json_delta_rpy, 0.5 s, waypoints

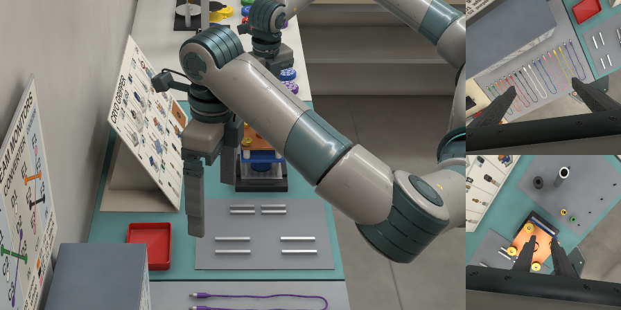R 578 -118 954, 0 -1 -100, -65 -76 1, 34. L 452 560 1212, 0 0 -100, 0 -100 0, 128. Base. Camera 105 1450 1979, 27 -77 -58, -94 -34 1

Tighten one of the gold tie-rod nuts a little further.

{"right": {"position": {"x": 31.6, "y": 12.1, "z": -0.3}, "rotation": {"roll": 0.3, "pitch": -0.3, "yaw": 27.3}}, "left": {"position": {"x": 0.1, "y": 0.1, "z": -0.1}}, "base": {"forward": 0.0, "left": -0.1, "turn_left": 0.0}}
